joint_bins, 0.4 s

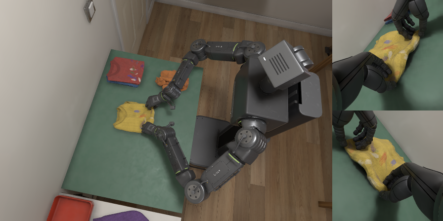R joints 55 23 -85 98 20 -62 63, 514 21 17, 9 3 -100, 92 38 9, 14, tips 13 26 105, 18 52 106, 3 53 105, -10 49 102, -24 48 92. L joints 41 51 -69 111 26 -50 48, 501 153 17, 9 -4 -100, -93 36 -10, 17, tips 13 -25 105, 17 -55 105, 4 -54 105, -11 -50 102, -23 -49 92. Torso joints 708. Base. Camera 417 459 1155, 1 -36 -93, -98 -20 7

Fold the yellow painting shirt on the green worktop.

129 126 129 123 130 130 126 0 128 132 128 128 122 128 128 124 128 128 123 127 128 123 128 130 125 128 124 130 128 126 11 128 124 128 128 133 128 128 132 128 128 133 128 128 133 128 128 128 128 128
